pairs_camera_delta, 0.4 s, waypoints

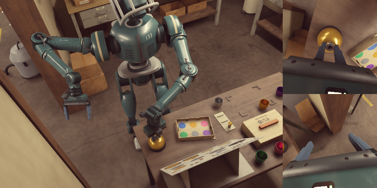R -334 123 1214, 6 97 22, -99 3 11, 110. L 78 232 1227, 11 66 74, 84 -47 29, 27. Base. Camera 1145, -11 -67 -74

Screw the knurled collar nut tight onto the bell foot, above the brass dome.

R: position x=+0 y=+0 z=+0 | L: position x=+0 y=+1 z=+0 rotation rx=+5.4 ry=+34.6 rz=+39.5 grip=-10 | base forward=+0 left=+0 turn_left=+0.0
